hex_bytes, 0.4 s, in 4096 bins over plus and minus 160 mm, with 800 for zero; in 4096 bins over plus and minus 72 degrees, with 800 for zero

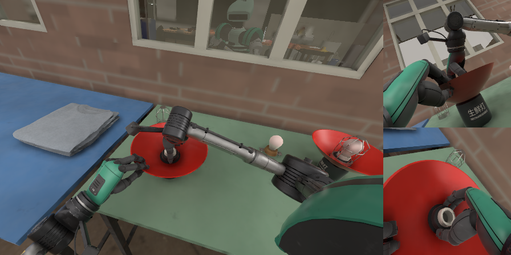R -39 395 378, 0 100 0, -12 0 99, 50, tips 14 15 124, 24 80 125, 5 80 125, -11 43 56, -22 42 51. L -108 374 291, 60 38 70, -17 92 -35, 0, tips 15 -42 123, 24 -51 125, 6 -54 124, -10 -43 56, -22 -42 51. Base. Head -32 28. Camera 489, 5 59 80, 100 -9 0

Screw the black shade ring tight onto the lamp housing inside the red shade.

8087FC7B47FE7FF6B46BF7F370282681189780E7FF89681D800800800800800800800800800800800800FFF800800800800800800800800800800800800800800800800800800800800
